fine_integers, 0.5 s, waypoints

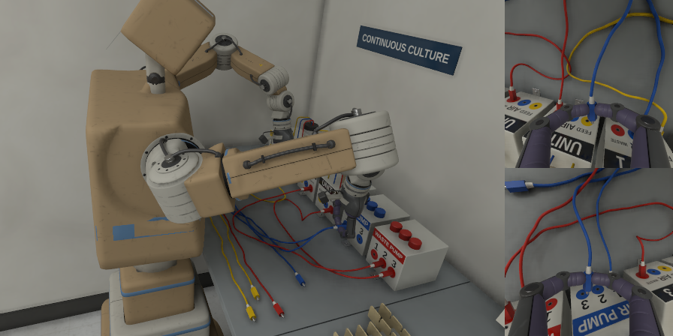R 461 -153 75, 4 23 -97, 19 95 24, 5, tips 0 -12 129, 0 10 130. L 460 177 76, 9 -22 -97, -17 96 -24, 6, tips 0 16 130, 0 -7 131. Base. Camera -56 -786 635, 34 82 -46, 94 -34 7
46067,-15275,7463,3044,30878,3715,549,0,-1174,12860,0,1035,12971,45955,17715,7631,-2812,30333,-3598,571,0,1553,13035,0,-677,13144,0,0,0

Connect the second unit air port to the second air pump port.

47725,-13288,7398,-28,31114,4351,0,0,893,11271,0,-2120,10156,47702,13826,7495,-161,31067,-4335,0,0,251,12221,0,1316,11630,11,0,-4
